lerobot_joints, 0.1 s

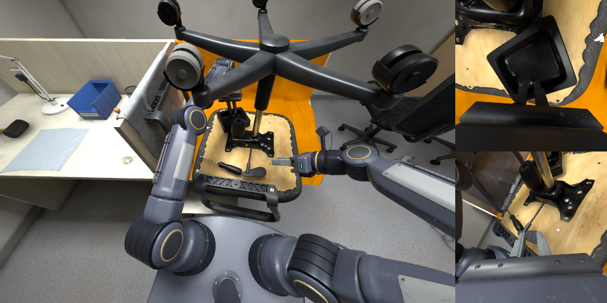R joints -59 -13 -58 131 24 38 -51, 351 -123 192, 32 70 -64, 59 -68 -44, 23. L joints -9 73 16 16 -24 95 10, 678 79 121, -3 -19 -98, 5 98 -19, 14. Torso joints 396. Base. Head 9 54. Camera 45 10 649, 57 9 -81, 15 -99 0
{"right_j1.pos": -58.7, "right_j2.pos": -13.1, "right_j3.pos": -57.6, "right_j4.pos": 131.2, "right_j5.pos": 24.4, "right_j6.pos": 38.1, "right_j7.pos": -51.3, "right_grip.pos": 21, "left_j1.pos": -9.2, "left_j2.pos": 72.9, "left_j3.pos": 15.9, "left_j4.pos": 16.0, "left_j5.pos": -23.7, "left_j6.pos": 95.3, "left_j7.pos": 10.4, "left_grip.pos": 12, "t1.pos": 395.6, "forward.pos": 0.0, "left.pos": 0.0, "turn_left.pos": 0.0, "pan.pos": 8.7, "tilt.pos": 54.5}

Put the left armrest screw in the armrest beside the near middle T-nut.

{"right_j1.pos": -58.7, "right_j2.pos": -13.1, "right_j3.pos": -57.6, "right_j4.pos": 131.2, "right_j5.pos": 24.4, "right_j6.pos": 38.1, "right_j7.pos": -51.3, "right_grip.pos": 21, "left_j1.pos": -8.9, "left_j2.pos": 72.5, "left_j3.pos": 15.9, "left_j4.pos": 18.1, "left_j5.pos": -23.6, "left_j6.pos": 93.6, "left_j7.pos": 11.0, "left_grip.pos": 12, "t1.pos": 395.6, "forward.pos": 0.2, "left.pos": 0.0, "turn_left.pos": 0.0, "pan.pos": 8.6, "tilt.pos": 54.5}
